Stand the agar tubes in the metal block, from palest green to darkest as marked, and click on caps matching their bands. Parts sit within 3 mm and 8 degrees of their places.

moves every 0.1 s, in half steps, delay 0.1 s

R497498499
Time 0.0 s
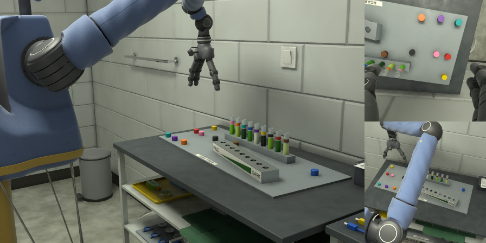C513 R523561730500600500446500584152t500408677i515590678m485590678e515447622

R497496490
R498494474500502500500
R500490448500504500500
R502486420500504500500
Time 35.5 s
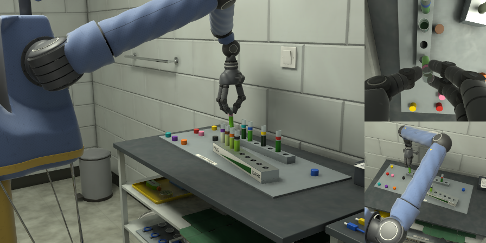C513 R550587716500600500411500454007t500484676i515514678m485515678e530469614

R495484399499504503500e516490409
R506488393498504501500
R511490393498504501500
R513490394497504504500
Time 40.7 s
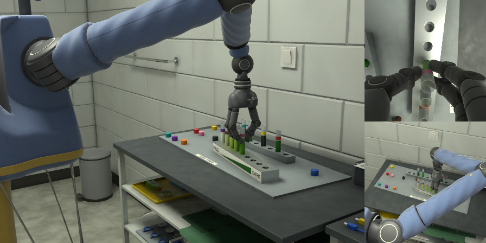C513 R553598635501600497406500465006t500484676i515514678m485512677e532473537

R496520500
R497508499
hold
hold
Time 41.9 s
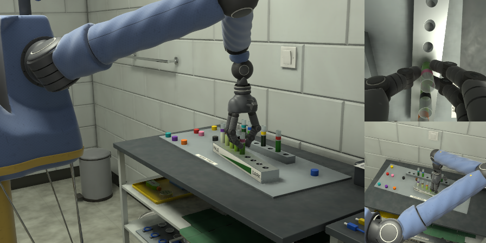C513 R553601634501600497406500465012t500481677i515517678m485515677e533476537

R498464501i500509500m500511501
R498448501t500494500
R496440500e486474491
R498440505e488472499
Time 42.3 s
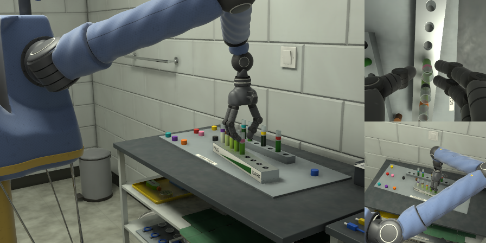C513 R553593635501600498406501465031t500472677i515526678m485526678e532473536

R506450533500498500500e498476526
R515462564500496500500e507478557
R521476590500494500500e514484585
R526486604500494500500e517490595
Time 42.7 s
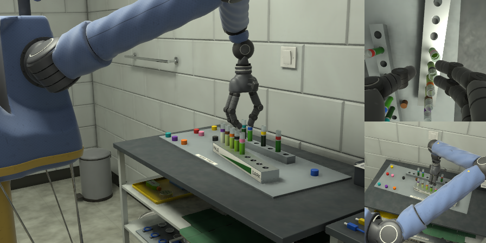C513 R556584644501600498407501463032t500472677i515526678m485527678e531467542

R527496605502494499500e516498602
R524502604502494499500
R525504606502494499500
R527510605503494501500
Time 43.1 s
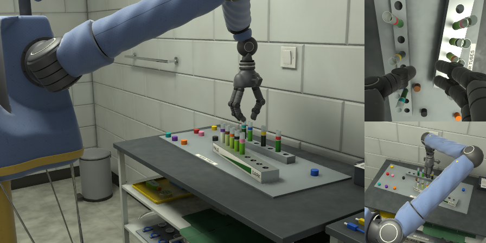C513 R562583667501600498409500459032t500472677i515526678m485527678e534465564

R524516600503494501500
R521518586504494498500e504518586
R515514560503494496500
R508510537
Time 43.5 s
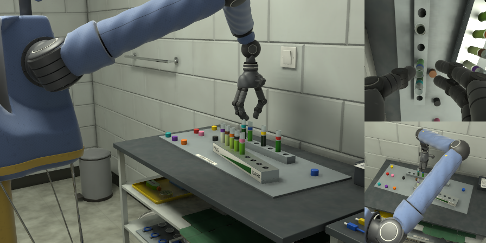C513 R567587688499600499411499455032t500472677i515526678m485527678e535468586

R503504514
R499500503502500499500
hold
hold
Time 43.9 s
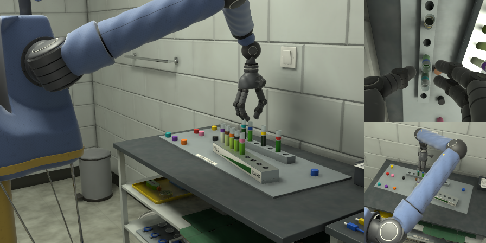C513 R568589691500600500411500454032t500472677i515526678m485527678e535469591

R498510501t500504500i500496500m500497500
R498524501t500505500m500496500
R498532501t500505500i500496500
R498528501t500505500i500496500m500496500
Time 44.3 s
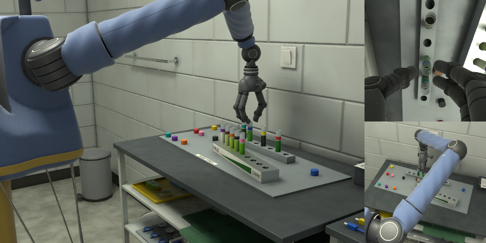C513 R568592691500600500411500454025t500476677i515523678m485524678e536471591

R497522499t500505500i500496500m500496500
R497512499t500505500i500496500m500496500
R496504502t500505500i500496500m500496500
R496500502t500505500i500496500m500496500
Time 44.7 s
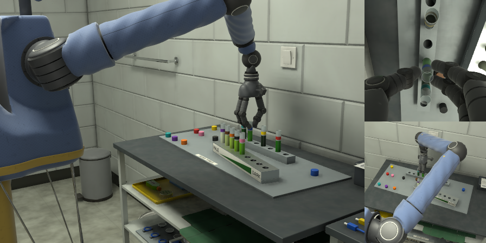C513 R568597691500600500411500454015t500482677i515519678m485520678e537474592

Rt500505500i500496500m500496500
Rt500501500i500495500m500496500
R497490499t500502499i500499500m500499500
R497478499t500505497i500497498m500497498
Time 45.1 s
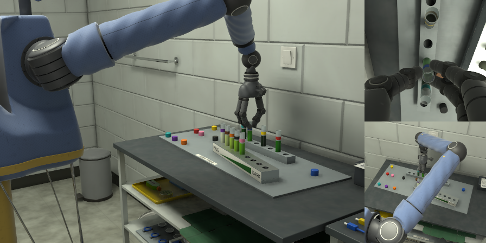C513 R568597691500600500411500454010t500484677i515516678m485517678e537474592

R496458502t500510496i500495498m500495498
R494444496i500494498
R485448467500502500500i500494498e493472468
R475458434499504503500m500494498
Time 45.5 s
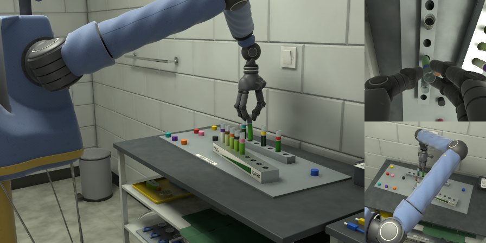C513 R568589690500600500411501454008t500486676i515516678m485517678e536470590

R478470408499504503500i500493497
R483482396499506503500
R486488393499506503500e497500403
R490490393499506503500e493500407
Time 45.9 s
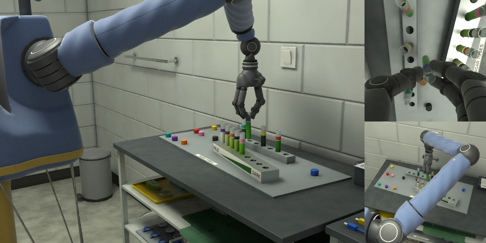C513 R564583669499600500409500458007t500486676i515516678m485517678e535466571

R490492393496504502500
R489494391496504502500
R487498392497506504500
R488498394499506503500e483518405
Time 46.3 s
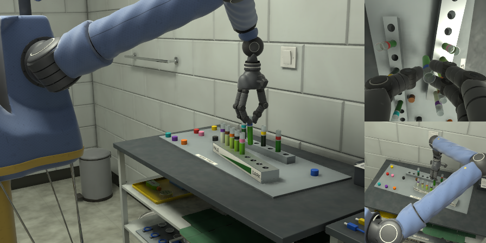C513 R562582646498600500408498461007t500486676i515516678m485517678e532466548

R486500402499506503500e479512414
R482500417e481516427
R480500443496504502500
R482502464
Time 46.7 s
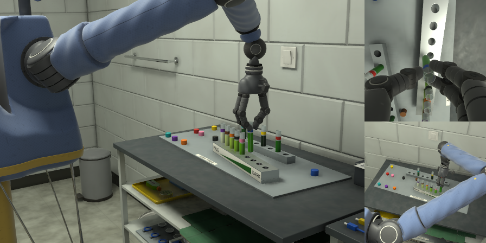C513 R559583625497600500407497464007t500486676i515516678m485517678e528469527

R488500486
hold
hold
hold
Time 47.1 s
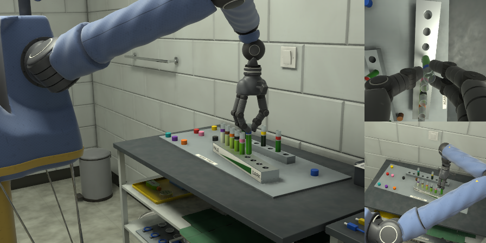C513 R558584622497600499406496465007t500486676i515516678m485517678e526471523

R495500507
R494504514
R496508513
R496508509
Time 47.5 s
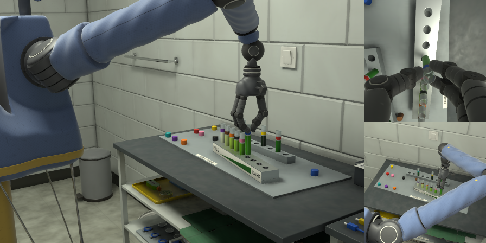C513 R557585624496600498406496465007t500486676i515516678m485517678e527471525

R496506505t500507497i500494498m500493497
R496506502
R498508501
R498510501
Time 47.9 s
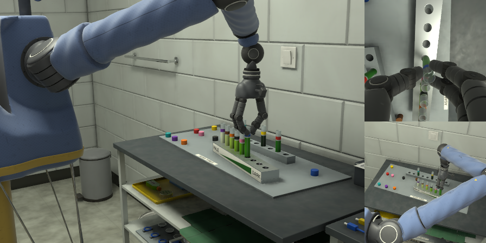C513 R557587625496600498406496465007t500486676i515516678m485516677e528472526

R498520501
R496528500
R496528500
R498520501e505510502
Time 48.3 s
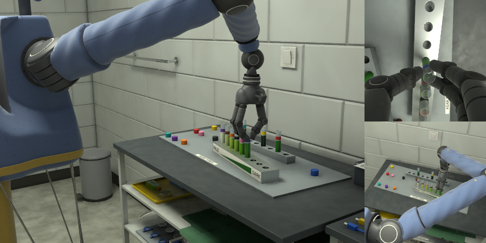C513 R557592625496600498406496465007t500486676i515516678m485516677e529474527

Re503504501
R496500500
hold
hold
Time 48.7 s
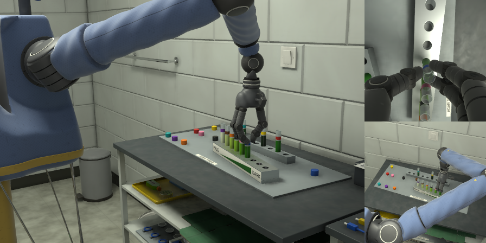C513 R557595625496600498406496465007t500486676i515516678m485516677e530475527

Rt500505498i500496498m500495498
R498496501t500502500i500499500m500498500
Rt500499500i500501500m500501500
R496494500t500498500i500502500m500502500
R496488500t500497500i500503500m500503500
R498480501t500496500i500504500m500504500
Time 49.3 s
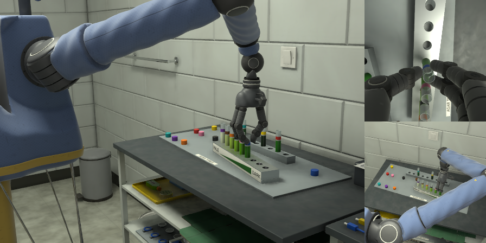C513 R557594625496600498406496465011t500484676i515518678m485518678e530475527

R498466501t500489500i500510500m500510500
R500454504i500507500m500507500
R518454518500498500500i500505500e497478517
R539462536499494498500t500497500e506478542
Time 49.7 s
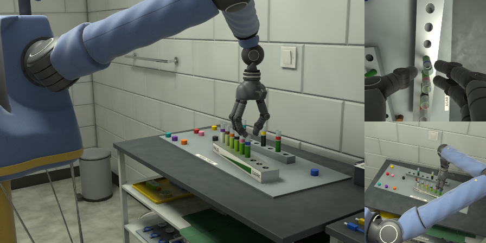C513 R558587625497600499406496465029t500474677i515526678m485526678e528472526

R561476554501492497500e515484564
R572490562501492497500e520492575
R578502565501492497500e524500582
R575510563503494496500e524508582
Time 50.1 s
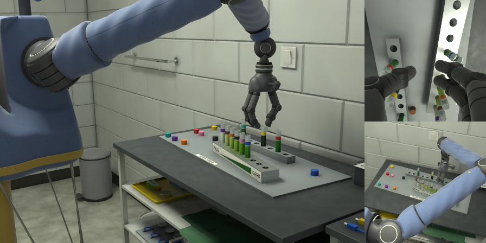C513 R572583637497600499409497460032t500472677i515526678m485527678e531468539

R568514557502494495500
R556518548502492495500
R538516535502494495500
R523510519502496495500
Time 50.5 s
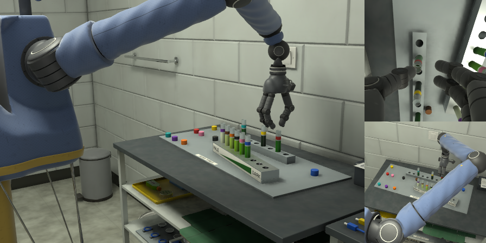C513 R587587649499600499411499455032t500472677i515526678m485527678e535469556

R509504509
hold
hold
hold
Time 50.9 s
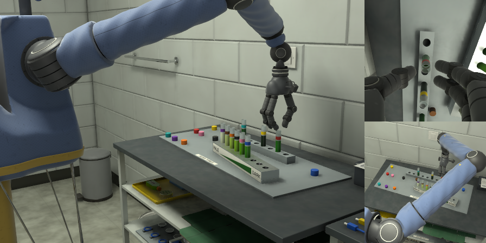C513 R589588651500600500411500454032t500472677i515526678m485527678e536471559

R499512503500500500500t500504500i500496500m500497500
R502526504t500505500i500495500m500496500
R501532502t500505500
R498530501t500505500i500495500m500496500
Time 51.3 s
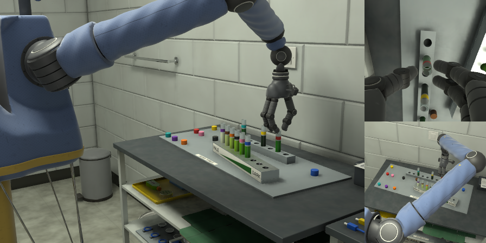C513 R590592651500600500411500454025t500476677i515523678m485524678e537472560

R496522500t500505500i500495500m500496500
R496512500t500505500m500496500
R496504500t500505500i500495500m500496500
R497500499t500505500i500495500m500496500
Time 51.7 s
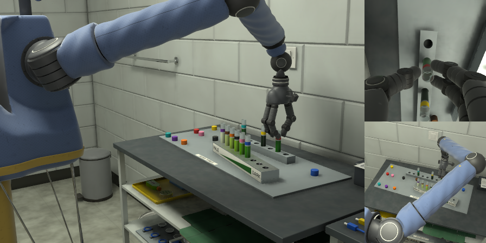C513 R589597651500600500411500454014t500482677i515518678m485520678e538475560

Rt500505500i500495500m500496500
Rt500500499i500501500m500496500
R496490502t500502499i500498499m500499500e499496507
R496478502t500506498i500496498m500497499
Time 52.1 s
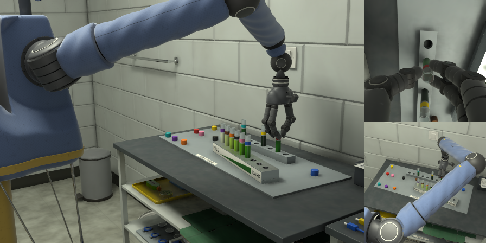C513 R590597651500600500411500454010t500484677i515516678m485517678e538476560

R496458502t500507497i500494498
R494444496m500497498
R476446479500502500500t500506498m500496498
R458458458498504501500m500495498
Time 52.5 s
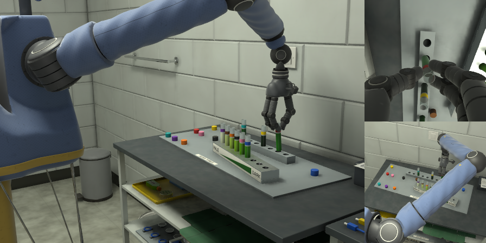C513 R589589650500600500411500454008t500485676i515515678m485517678e536471559

R450470438499506503500e484488438
R447480428499506503500t500507497i500494498m500494498
R446486422499508503500t500508497i500493498
R448490421497506504500m500493498
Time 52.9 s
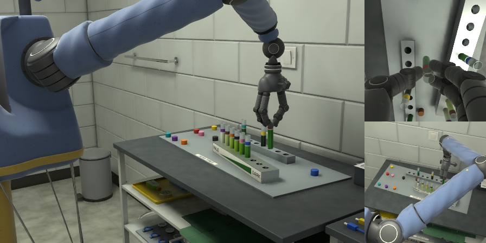C513 R578583636500600500409500458008t500486676i515514678m485517678e532468544

R448494421497506504500
R447498424497506504500e477512424
R450500433498506505500
R456502449497506504500
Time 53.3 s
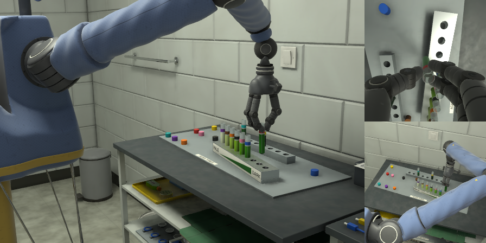C513 R568583619498600499407498462007t500486676i515514678m485517678e527470525

R466502464497506504500
R476502479
R487500493
hold
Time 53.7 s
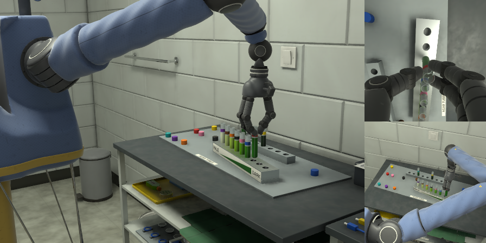C513 R561584612497600499406496465007t500486676i515514678m485517678e524473516

hold
R496500506
R495504512
R495506512
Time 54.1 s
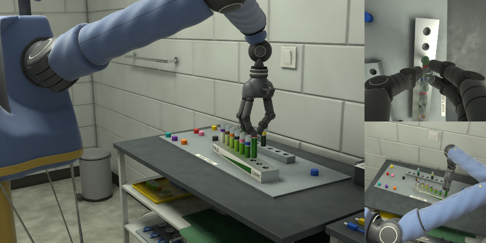C513 R561584613496600499406496465007t500486676i515514678m485517678e524473516

R496508509
R496506505
R496506502
R498506501
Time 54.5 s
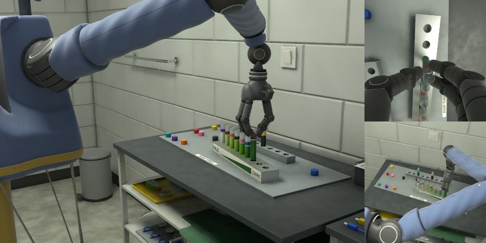C513 R561587614496600498406496465007t500486676i515514678m485517678e525474518

R498510501e503504501
R498520501e505506504
R496528500
R496528500
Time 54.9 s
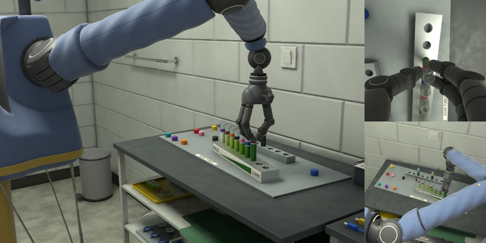C513 R561591614496600498406496465007t500486676i515514678m485517678e526474518

R497520499
R498508501
hold
hold
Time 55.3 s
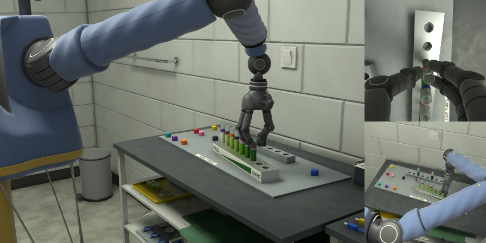C513 R561595614496600498406496465007t500486676i515514678m485517678e527477519

hold
Rt500504499i500497499m500496499
Rt500499500i500499500m500499500
R496496500t500498500i500502500m500502500
R496494500t500497500i500503500m500503500
R496490502t500497500i500504500m500504500
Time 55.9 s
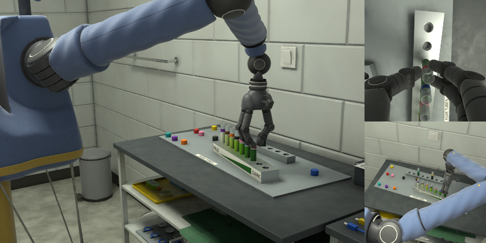C513 R561594614496600499406496465010t500484677i515515678m485518678e527477518

R498482501t500491500i500509500m500508500
R498466501t500490500i500510500m500509500
R496454506m500505500
R498456530t500496500
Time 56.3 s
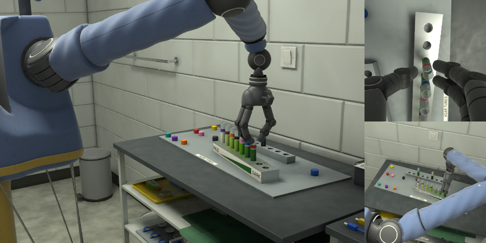C513 R561590614496600499406496465028t500475677i515524678m485526678e526476518

R498466557499498498500e513474552
R500478583499496498500e519472573
R501486598502496499500e523478589
R500492601502496499500
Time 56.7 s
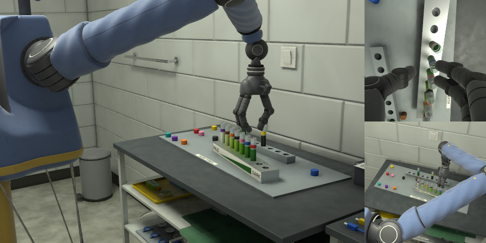C513 R561584629497600498407497463032t500472677i515526678m485527678e528469528

R500492601501496497500
R499494599501496497500
R498496602502496499500e516496593
R499500604502496499500e514498594
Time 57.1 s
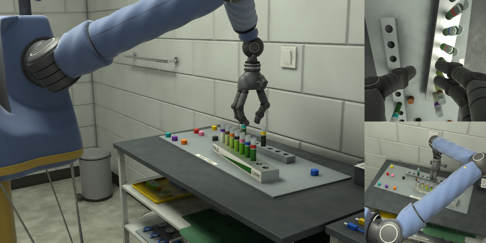C513 R562583651498600498408497461032t500472677i515526678m485527678e532466549

R501500603503496496500e512502593
R500504601503496496500e509506592
R499504599501496497500e505508594
R498506602502496499500e505512597
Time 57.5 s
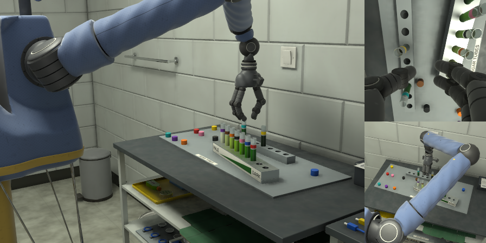C513 R562584673499600499409498458032t500472677i515526678m485527678e534465571

R500508601504496498500
R499512590503496496500
R499512577503496496500
R499510555501496497500
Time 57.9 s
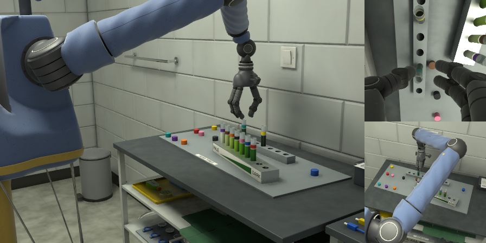C513 R563587694499600499411499455032t500472677i515526678m485527678e534467591

R499506534
R498502514
hold
R497498499502500499500
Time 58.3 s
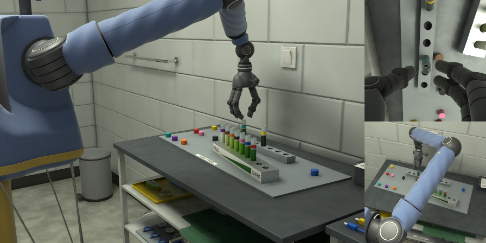C513 R563589701500600499411499454032t500472677i515526678m485527678e534469600

hold
R496500502t500505500i500496500m500496500
R497510504i500495500m500495500
R499524503t500505500i500495500m500495500
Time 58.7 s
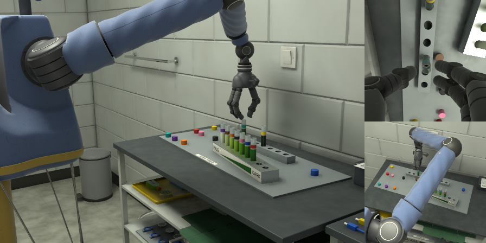C513 R563589701500600500411500454028t500475677i515525678m485525678e534469599

R498530501t500505500i500495500m500495500
R498528501t500505500i500495500m500495500
R496520502t500505500i500495500m500495500e504514507
R496514500t500505500i500495500m500495500e501508506
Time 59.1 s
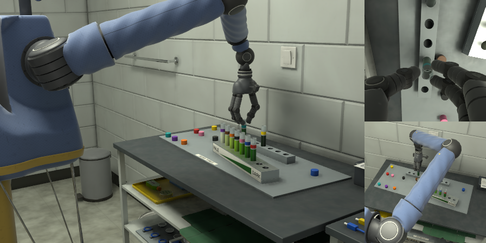C513 R563596701500600500411500454016t500481677i515519678m485519678e535473600

R496506500t500505500i500495500m500495500e502508504
Rt500502500i500495500m500495500
Rt500502499i500498499m500499499
Rt500506497i500496498m500497498
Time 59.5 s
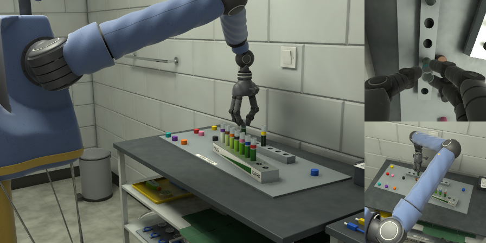C513 R563597701500600500411500454009t500483677i515515679m485515679e535474601

R498490501t500510496i500495497m500495497
R498478501i500494497
R496458500m500494498
R493444495i500493498
